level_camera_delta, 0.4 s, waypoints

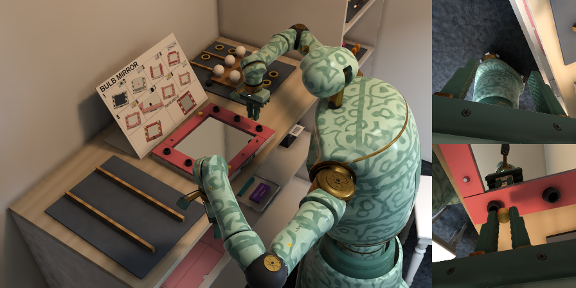R 76 1151 1386, 1 100 0, -78 1 62, 16. L -62 1100 864, -1 100 1, -25 -1 97, 72. Base. Camera 2029, -4 68 73, 100 5 0

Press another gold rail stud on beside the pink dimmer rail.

R503503474500500500484 L500500500
